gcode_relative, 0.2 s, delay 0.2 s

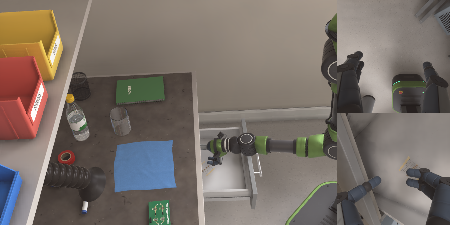R 292 -612 557, 28 -52 -81, -48 65 -59, 49, tips 0 -34 130, 12 32 131, -12 32 131. L 710 222 641, 9 -1 -100, -9 -100 0, 126, tips 0 75 145, 12 -74 147, -12 -74 147. Camera 1087 132 1976, -45 -53 -72, -71 70 -7

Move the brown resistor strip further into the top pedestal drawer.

T1 G91 G1 X5.8 Y3.7 Z0.4 A-0.4 B3.4 C6.3 S49.2
